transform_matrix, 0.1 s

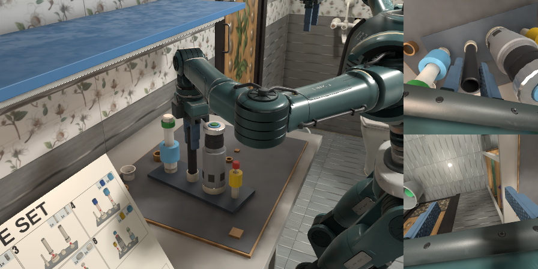R 309 -298 1190, 0 0 -100, 0 100 0, 110. L 462 296 987, 0 0 -100, -79 62 0, 28. Base. Camera 67 1016 1427, 40 -79 -46, -89 -45 -1
right matrix: -1.000 0.000 0.000 0.309 0.000 1.000 0.000 -0.298 0.000 0.000 -1.000 1.190; gripper: 0.110
left matrix: -0.618 -0.786 0.000 0.462 -0.786 0.618 -0.003 0.296 0.003 -0.002 -1.000 0.987; gripper: 0.028
base: 0.000 0.000 0.000

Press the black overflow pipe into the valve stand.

right matrix: -1.000 0.000 0.000 0.309 0.000 1.000 0.000 -0.298 0.000 0.000 -1.000 1.191
left matrix: -0.619 -0.786 -0.001 0.462 -0.786 0.619 -0.004 0.296 0.004 -0.001 -1.000 0.988; gripper: 0.038
